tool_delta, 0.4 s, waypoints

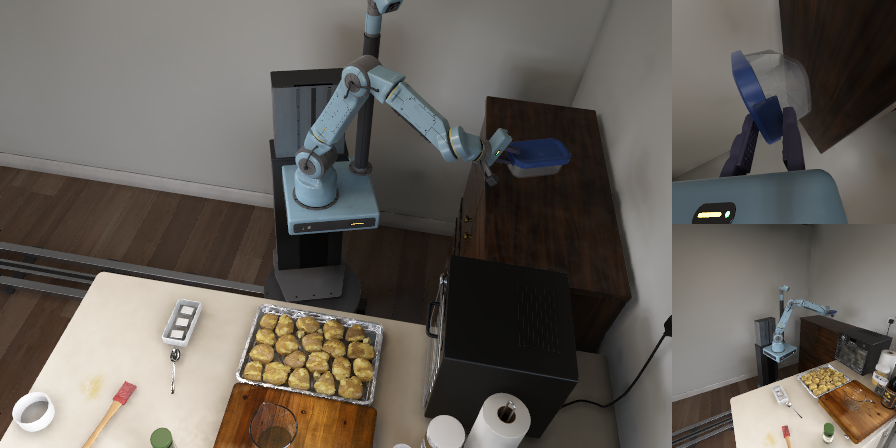R 525 1088 1277, 90 40 18, -40 91 -6, 28. Base. Camera 1497, 3 73 68, 100 -4 0

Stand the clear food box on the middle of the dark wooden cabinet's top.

R441520607500499500472 B500500500
